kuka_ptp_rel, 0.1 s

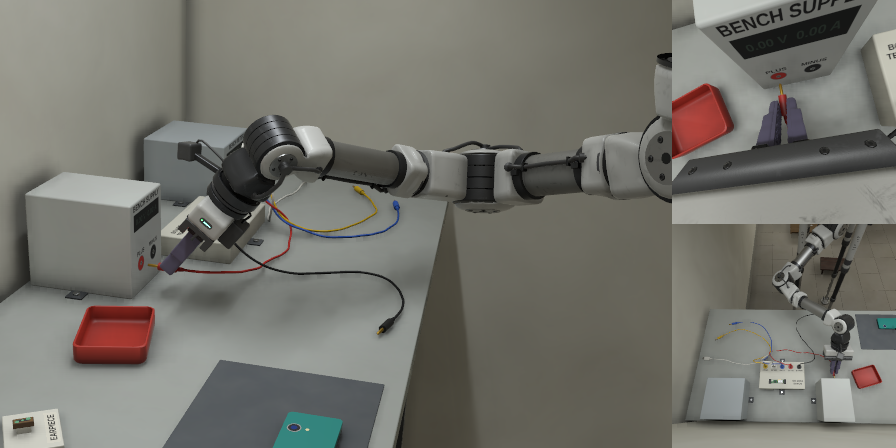R joints 41 67 -78 102 -137 78 45, 875 100 51, 60 10 -79, 17 -98 1, 9. Torso joints 648. Camera 303 1064 524, 31 -89 -34, -93 -35 6

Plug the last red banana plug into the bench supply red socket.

PTP_REL {A1 -0.41, A2 0.16, A3 0.16, A4 -0.82, A5 0.14, A6 -0.31, A7 -0.28}
GRIP(0.1)
